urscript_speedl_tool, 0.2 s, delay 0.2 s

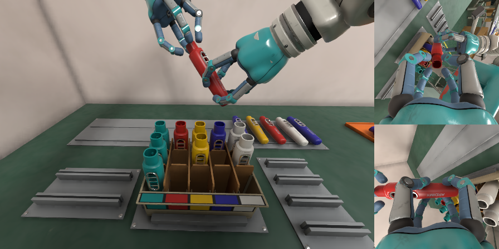R 66 96 285, -55 70 46, -8 50 -86, 35, tips 0 -25 122, 24 0 122, 0 23 122, -26 0 122. L 3 15 334, 54 72 -44, 84 -49 22, 31, tips 0 21 123, 23 0 123, 0 -23 123, -24 0 123. Base. Head 0 34. Camera 305, 0 56 83, 100 0 0

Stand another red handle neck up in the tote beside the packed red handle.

speedl(in_tool([0.000, 0.000, 0.000, 0.00, 0.00, 0.00]), a=5) # right
rq_move(214) # right
set_thumb([0.000, 0.000, 0.000]) # right
set_index([0.000, 0.000, 0.000]) # right
set_middle([0.000, 0.000, 0.000]) # right
set_ring([0.000, 0.000, 0.000]) # right
speedl(in_tool([0.000, 0.000, 0.000, 0.00, 0.00, 0.00]), a=5) # left
rq_move(223) # left
set_thumb([0.000, -0.016, 0.000]) # left
set_index([-0.016, 0.000, 0.000]) # left
set_middle([0.000, 0.015, 0.000]) # left
set_ring([0.016, 0.000, 0.000]) # left
set_base([0.000, 0.000, 0.00])
set_head([0.00, 0.00])
